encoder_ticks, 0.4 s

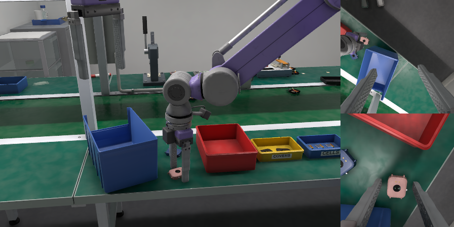R joints -28 38 125 -4 83 -37, 458 88 765, 0 0 -100, -91 42 0, 60. L joints 10 19 74 2 82 -10, 505 269 1084, 0 0 -100, 0 100 0, 80. Torso joints 277. Camera 33 623 1236, 59 -70 -40, -77 -64 -2
1735,2482,3473,2007,2988,1623,60,2166,2260,2894,2065,2979,1929,80,277

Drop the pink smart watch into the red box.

1735,2482,3473,2007,2988,1623,26,2166,2260,2894,2065,2979,1929,80,277
